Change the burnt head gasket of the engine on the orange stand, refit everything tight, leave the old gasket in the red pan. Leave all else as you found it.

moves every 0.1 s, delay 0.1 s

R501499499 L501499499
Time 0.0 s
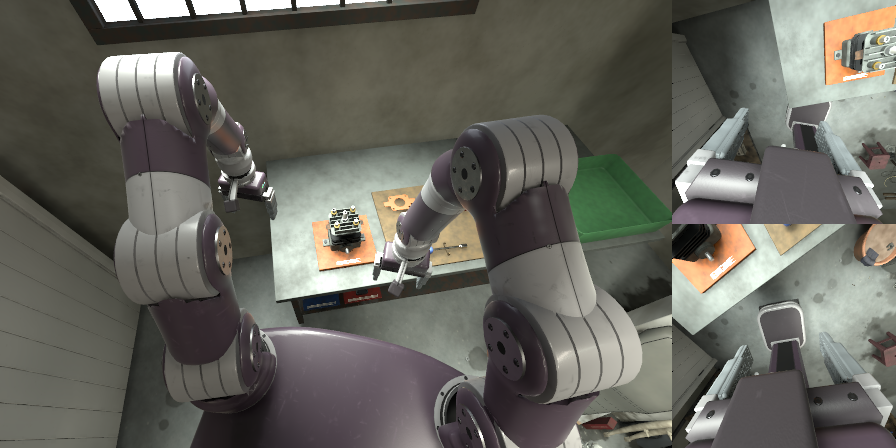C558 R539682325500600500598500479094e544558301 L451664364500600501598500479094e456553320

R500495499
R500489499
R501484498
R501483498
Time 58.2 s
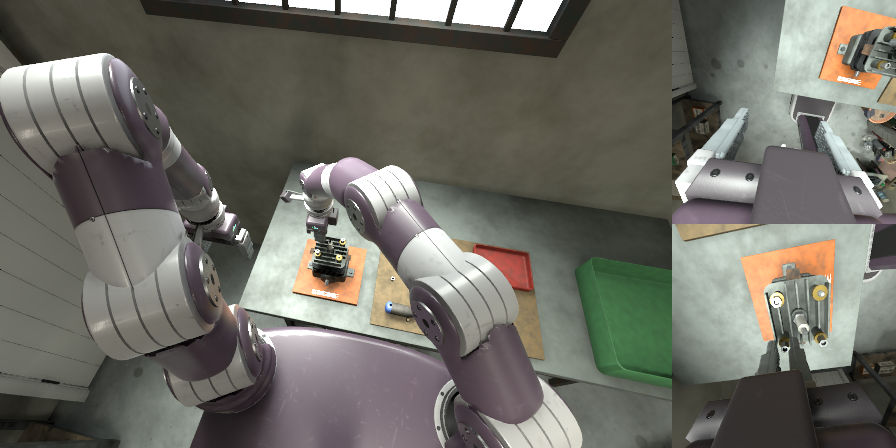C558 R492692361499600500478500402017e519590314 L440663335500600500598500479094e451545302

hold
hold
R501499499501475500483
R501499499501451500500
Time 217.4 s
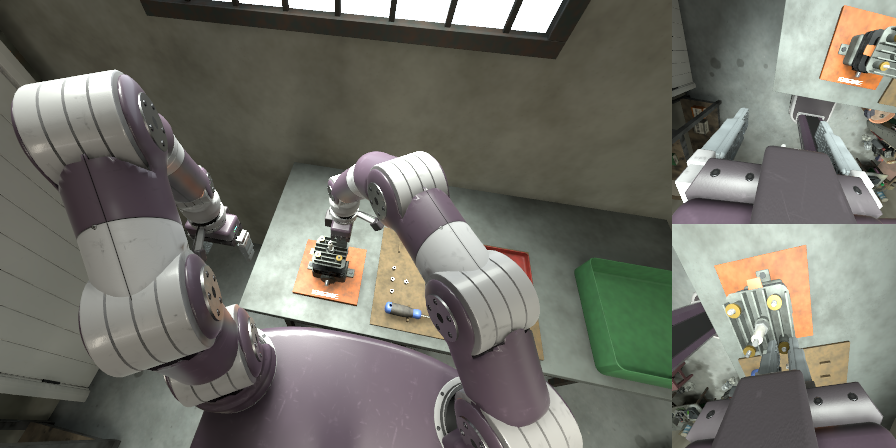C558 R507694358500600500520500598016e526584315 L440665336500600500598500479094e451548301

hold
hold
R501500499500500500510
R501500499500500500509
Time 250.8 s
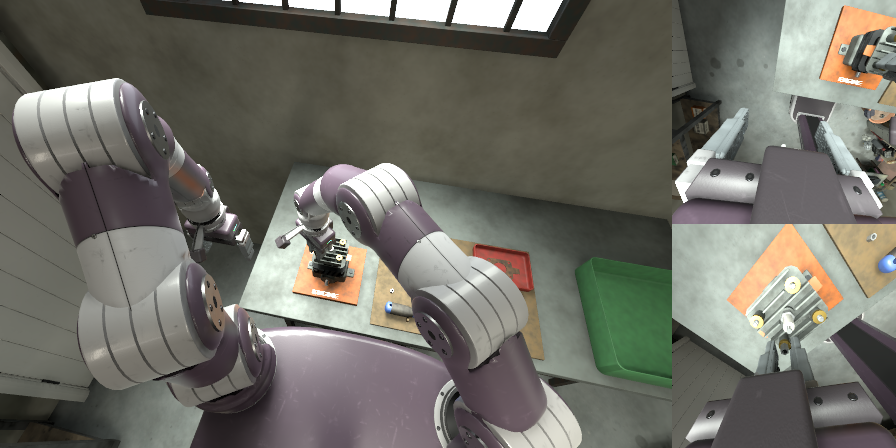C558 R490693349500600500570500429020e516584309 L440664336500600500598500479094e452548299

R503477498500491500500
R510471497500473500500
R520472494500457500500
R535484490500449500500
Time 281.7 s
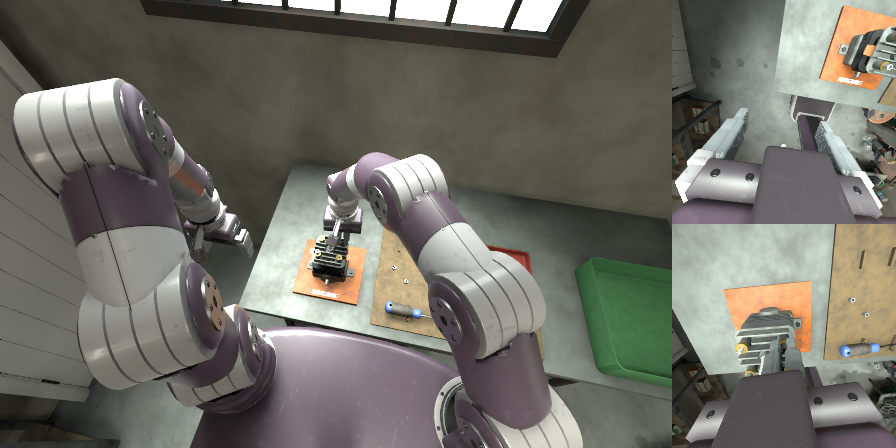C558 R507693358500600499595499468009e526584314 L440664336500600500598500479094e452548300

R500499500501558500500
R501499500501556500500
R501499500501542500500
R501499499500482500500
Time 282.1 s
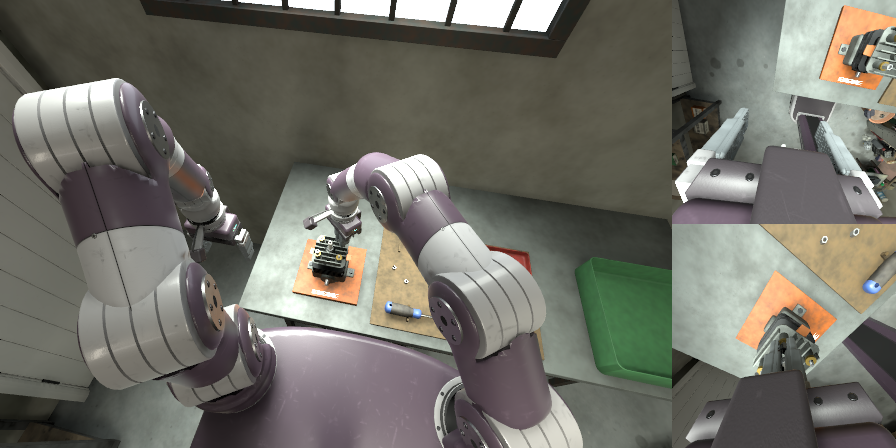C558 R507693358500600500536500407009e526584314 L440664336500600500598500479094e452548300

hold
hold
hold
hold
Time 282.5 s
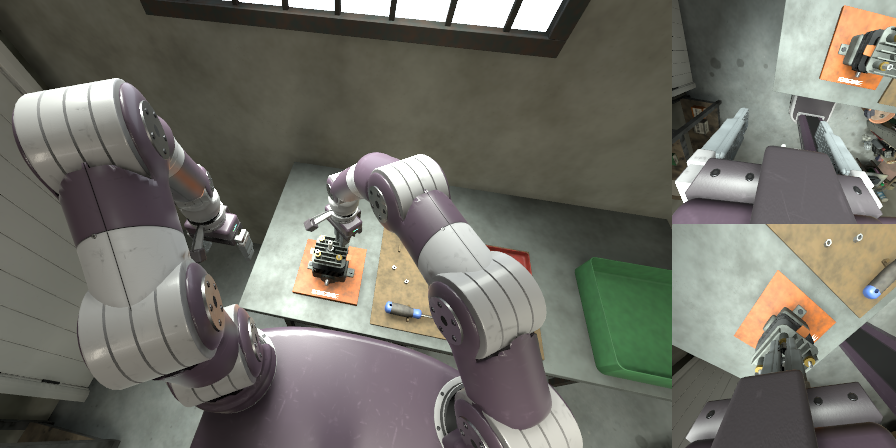C558 R507693358500600500561499421009e526584314 L440664336500600500598500479094e452548299

R501499499500500500511
hold
hold
hold
R500495498500499500500
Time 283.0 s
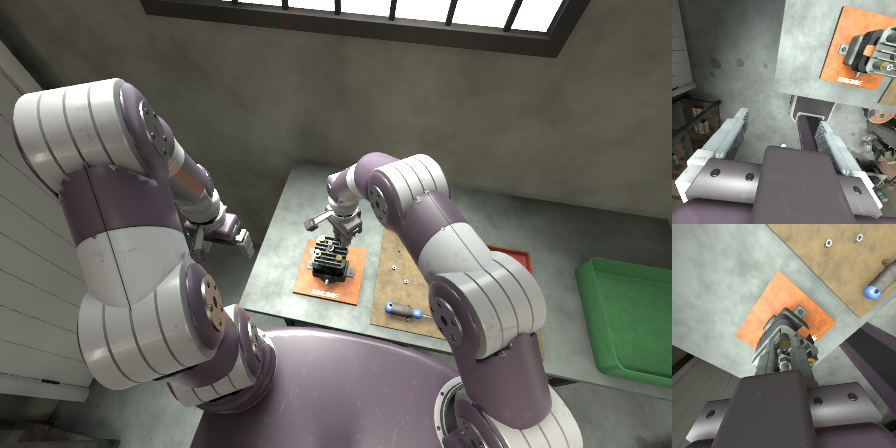C558 R507693358500600500561499420020e526584314 L440664336500600500598500479094e452548299

R500485498500497500500
R507481498501486501500
R521486498501467501500
R532494497500453500500
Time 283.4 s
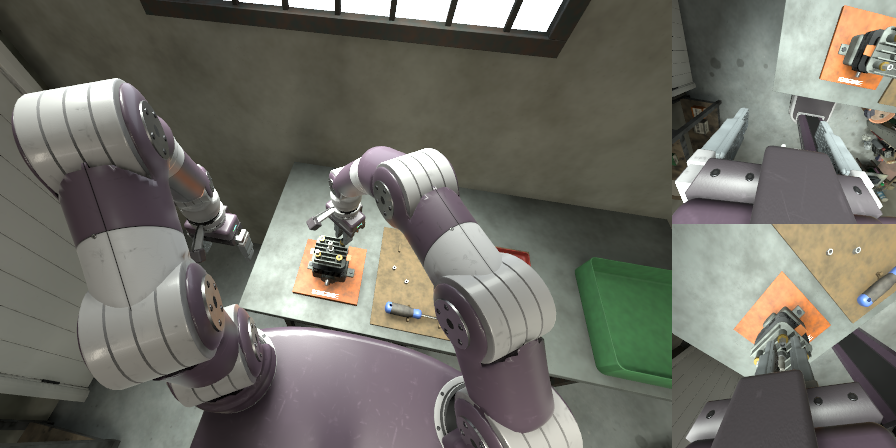C558 R510687358499600501578501438020e530579312 L440664336500600500598500479094e452548299

R538499496500448499500
R538504496500446499500
R536509496500445499500
R533515496500445499500
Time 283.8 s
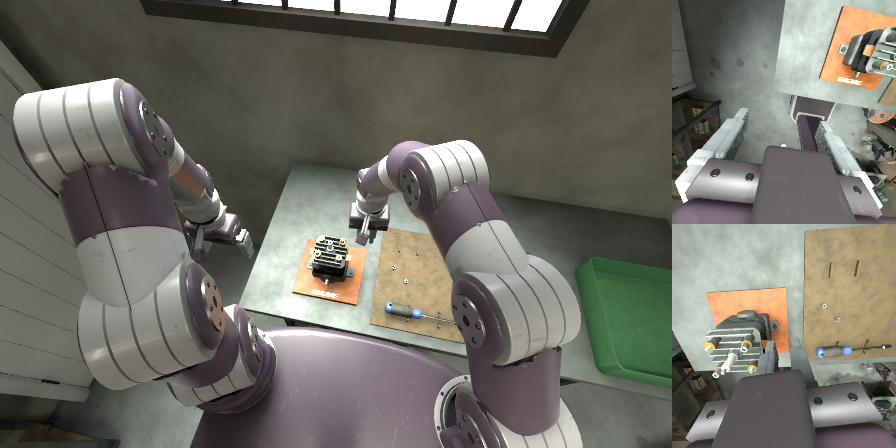C558 R526689357499600500599500513020e538577313 L440664336500600500598500479094e452548299

R530520496500446499500
R529525496500445499500
R528527497500445500500
R527529497500445500500
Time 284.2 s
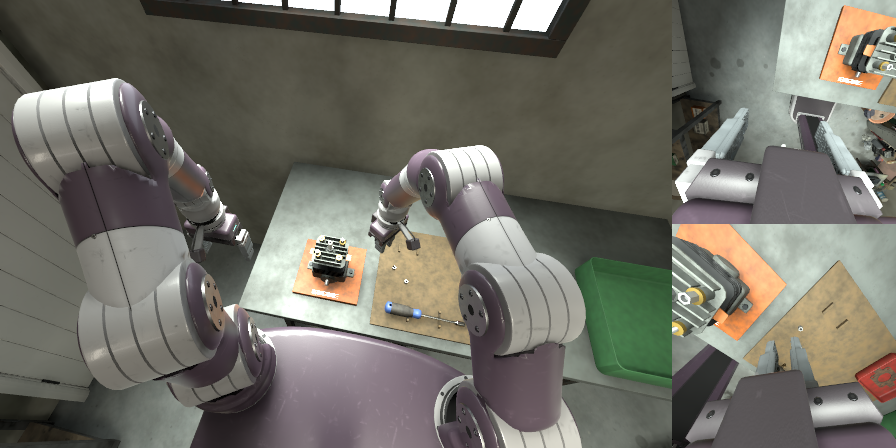C558 R538699355499600499559501581020e545583317 L440664336500600500598500479094e452548299

R526530497501445499500
R522531497501445499500
R516532498501446500500
R509530499501452500500
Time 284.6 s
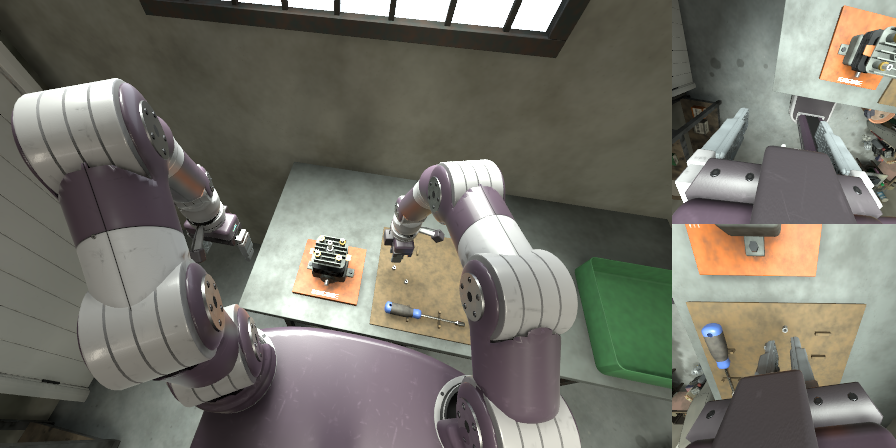C558 R547713354500600499481501598020e550594321 L440664336500600500598500479094e452548299

R503525500501462500500
R501517500501475500500
R500507500501489500500
hold
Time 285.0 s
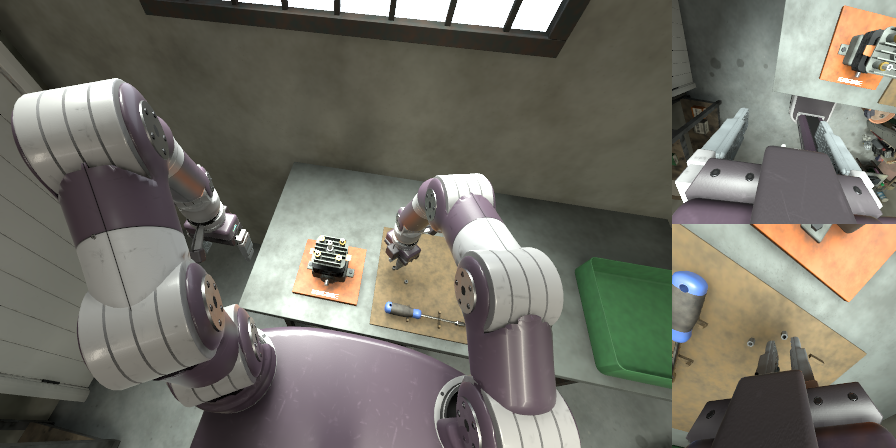C558 R548721354500600499445500583020e550601322 L440664335500600500598500479094e452548299

hold
hold
R501509499
R501519499501501499500
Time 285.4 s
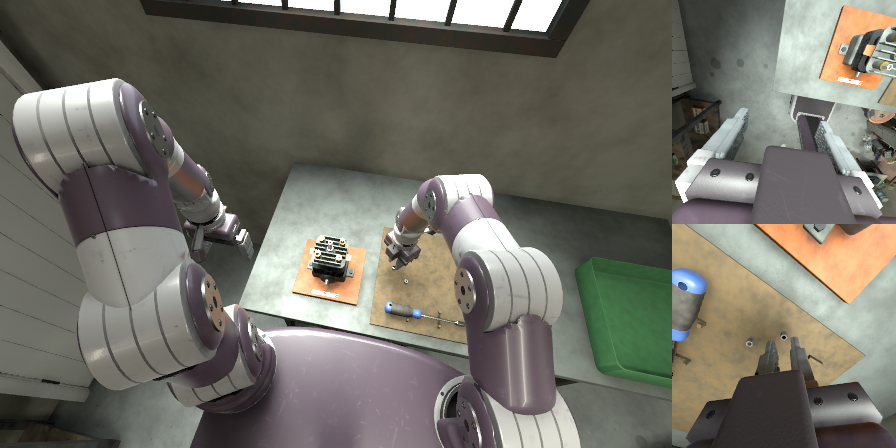C558 R548722355500600500445500583020e550602322 L440664336500600500598500479094e452548299

R500521499
R500517499
R500509499
hold
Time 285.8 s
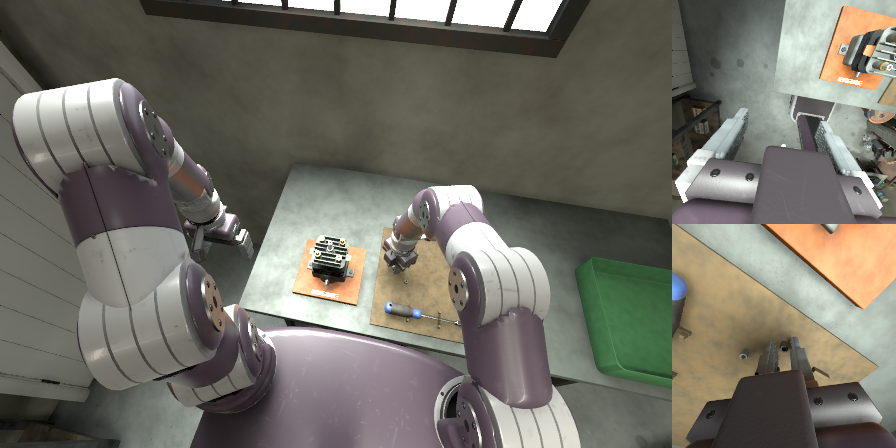C558 R548730354501600500445500584020e550609323 L440664335500600500598500479094e452548299

hold
hold
R501500499500500500480
hold
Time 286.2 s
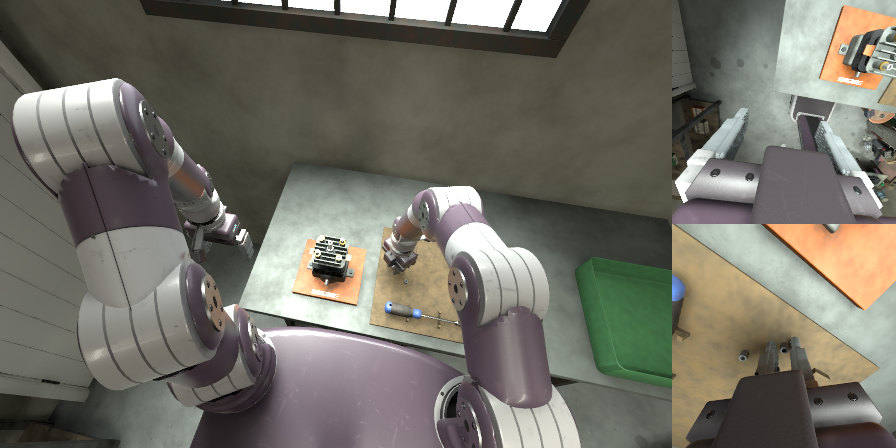C558 R548730355501600500445500584011e550609323 L440664336500600500598500479094e452548299

hold
hold
R500497499
R500488498500498501500
R499477499500495501500
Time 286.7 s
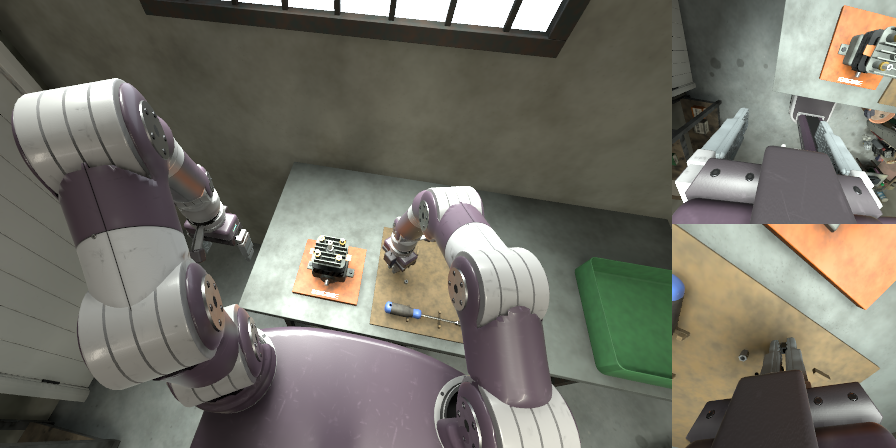C558 R548729354501600500445500584010e550607323 L440664336500600500598500479094e452548299

R495464499499489500500
R489455500499482500500
R478455501499479500500
R468458502499478500500
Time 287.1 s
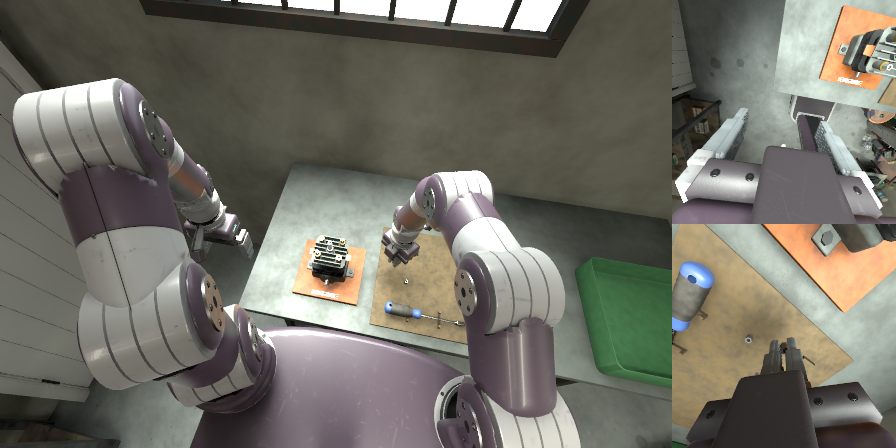C558 R544713355500600501430500571010e547592320 L440664336500600500598500479094e452548299

R463460503500478500500
R462460504500478501500
R463460504499478501500
R462461503499478500500
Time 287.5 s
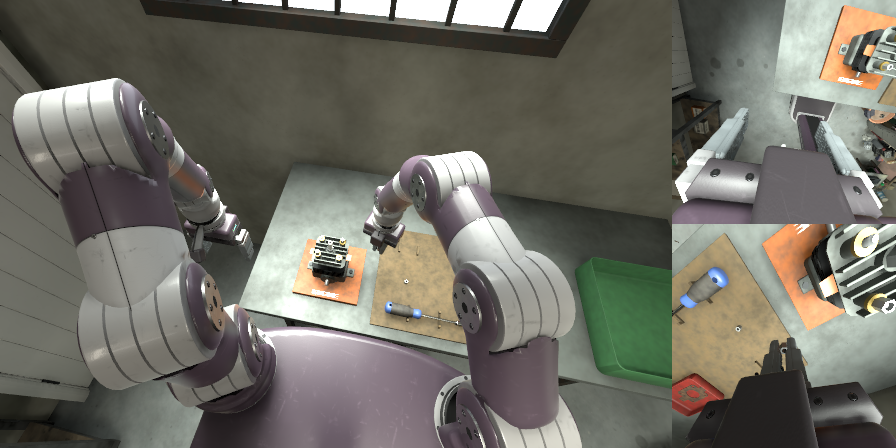C558 R527694357500600501409500541010e538581315 L440664336500600500598500479094e452548299

R460464503499478500500
R457468504500478501500
R453477505500477501500
R451488505500477500500
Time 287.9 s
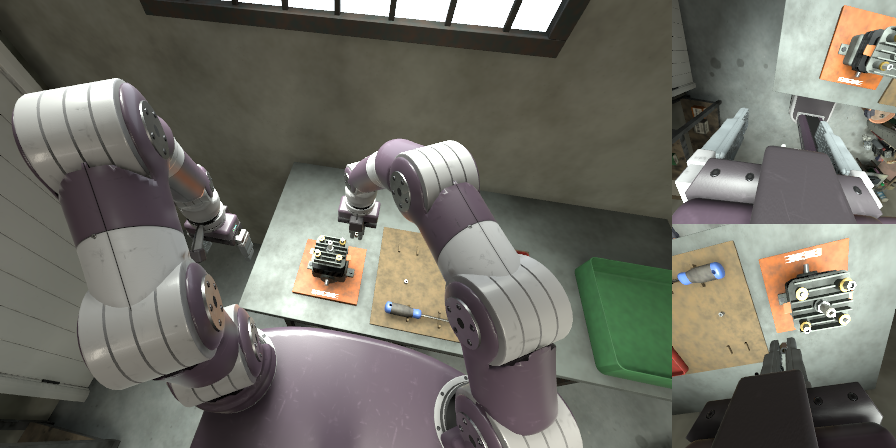C558 R511682359500600500401500513010e529576311 L440664336500600500598500479094e452548299

R453502504500477500500
R460513504500478501500
R477520502500484501500
R493520500500491501500
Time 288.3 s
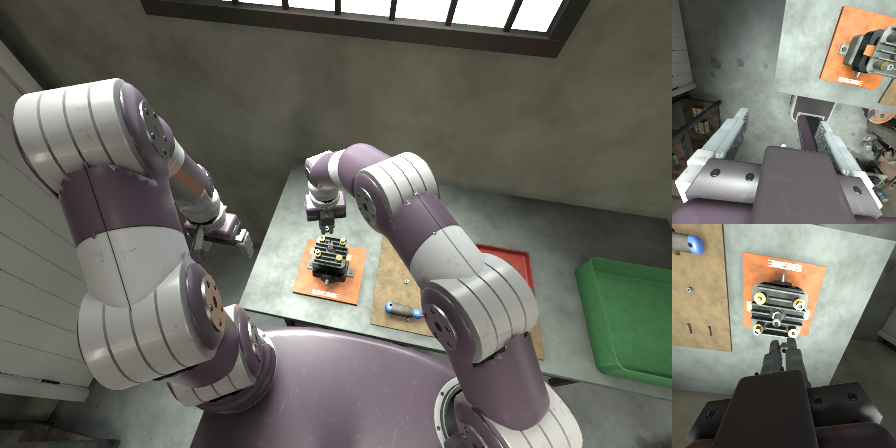C558 R493684361501600499402501480010e520586312 L440664336500600500598500479094e452548299

R500513499
R501504499501499501500
R501500499
hold
